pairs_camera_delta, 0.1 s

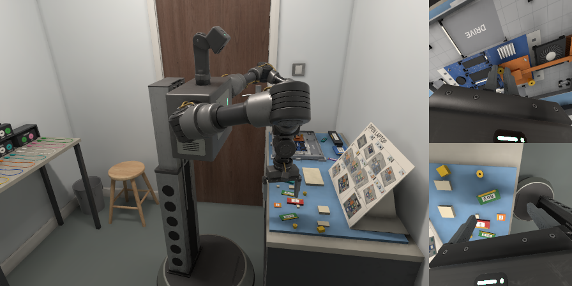R 250 198 1029, 4 91 40, -99 7 -7, 110. L 478 -39 1648, 5 92 40, 70 -32 64, 14. Base. Camera 1509, -4 -91 -40

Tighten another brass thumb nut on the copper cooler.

R: position x=+0 y=+0 z=+0 | L: position x=+0 y=-1 z=+0 rotation rx=+0.0 ry=+0.3 rz=+0.1 grip=+17 | base forward=+0 left=+0 turn_left=+0.0
